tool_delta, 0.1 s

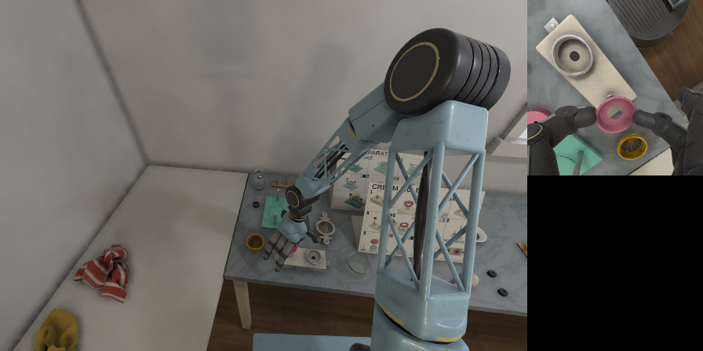R 102 826 484, -7 99 -8, -74 -11 -66, 46, tips 0 -36 160, 30 95 176, 0 34 162, -30 95 176. Base. Camera 1737, 0 68 73, 100 0 0

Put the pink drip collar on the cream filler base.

R500499507500500500485t500504499m500490495r500500500 B500500500
